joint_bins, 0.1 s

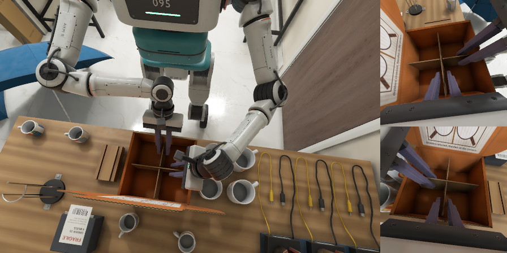R joints 74 11 -94 104 -139 91 97, 475 17 860, 52 -1 -85, -3 -100 0, 22. L joints 56 25 -52 75 -101 83 -54, 544 65 859, -1 -50 -87, -100 2 0, 22. Torso joints 365. Base. Camera 629 123 1559, -35 -2 -94, -11 99 2

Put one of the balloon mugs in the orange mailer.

129 128 129 129 129 129 128 43 129 128 128 128 128 129 128 43 128 128 128 128
